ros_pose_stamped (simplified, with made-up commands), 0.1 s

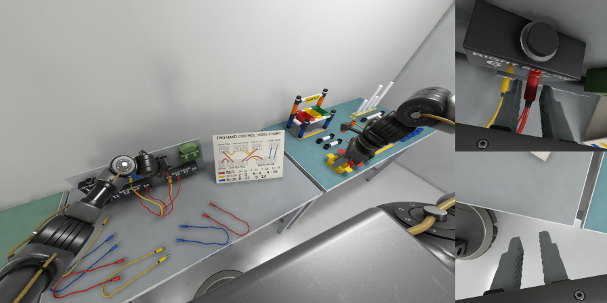R 330 -583 341, 21 12 -97, 48 -88 0, 20. L 701 94 172, 52 -19 -84, 7 -96 26, 22. Base. Head -21 46. Camera 125 -30 811, 65 -25 -72, -37 -93 0
right_pose: {position: {x: 0.3296, y: -0.5831, z: 0.3412}, orientation: {x: -0.961, y: -0.246, z: -0.119, w: 0.032}}
right_gripper: {position: 0.0203}
left_pose: {position: {x: 0.7013, y: 0.0943, z: 0.1724}, orientation: {x: 0.955, y: 0.070, z: 0.263, w: 0.116}}
left_gripper: {position: 0.0215}
base: {forward: 0.0000, left: 0.0000, turn_left: 0.000}
head: {pan: -0.375, tilt: 0.800}

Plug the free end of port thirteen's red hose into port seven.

right_pose: {position: {x: 0.3296, y: -0.5833, z: 0.3411}, orientation: {x: -0.961, y: -0.246, z: -0.119, w: 0.032}}
left_pose: {position: {x: 0.7000, y: 0.0951, z: 0.1751}, orientation: {x: 0.955, y: 0.070, z: 0.262, w: 0.117}}
left_gripper: {position: 0.0265}
